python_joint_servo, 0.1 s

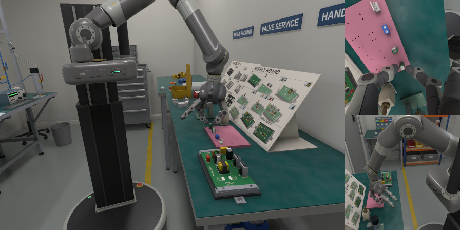R joints -91 53 -31 105 33 45 148, 268 470 853, -4 -4 -100, -62 -79 6, 16, tips 0 -22 175, 30 123 159, 0 17 177, -30 122 159. Torso joints 845. Base. Camera 1007 62 1159, -91 28 -31, 31 95 -4
arm.servo_j([-1.585, 0.931, -0.549, 1.832, 0.576, 0.779, 2.585])
arm.gripper.move(0.016)
arm.move_thumb(0.000, -0.022, 0.175)
arm.move_index(0.030, 0.123, 0.159)
arm.move_middle(0.000, 0.017, 0.177)
arm.move_ring(-0.030, 0.122, 0.159)
torso.move(0.845)
base.move(0.000, 0.000, 0.000)

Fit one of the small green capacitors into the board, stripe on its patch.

arm.servo_j([-1.577, 0.948, -0.539, 1.825, 0.590, 0.767, 2.581])
arm.gripper.move(0.017)
arm.move_thumb(0.000, -0.023, 0.176)
arm.move_index(0.030, 0.125, 0.157)
arm.move_middle(0.000, 0.020, 0.179)
arm.move_ring(-0.030, 0.124, 0.157)
base.move(0.000, 0.000, -0.001)
